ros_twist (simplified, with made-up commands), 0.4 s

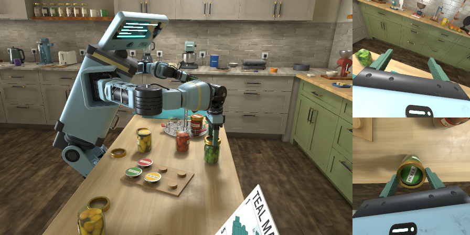R 525 -396 111, 0 0 -100, -1 100 0, 71. L 591 276 250, 96 1 -27, 1 -100 -1, 94. Base. Camera 238 -1381 553, 12 94 -32, 99 -12 1

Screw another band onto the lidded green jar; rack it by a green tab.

right_twist: {linear: {x: 0.000, y: 0.000, z: -0.011}, angular: {x: 0.00, y: -0.02, z: -0.04}}
right_gripper: {position: 0.058}
left_twist: {linear: {x: 0.000, y: 0.000, z: 0.000}, angular: {x: 0.00, y: 0.00, z: 0.00}}
left_gripper: {position: 0.094}
cmd_vel: {linear: {x: 0.000, y: 0.000}, angular: {z: 0.000}}
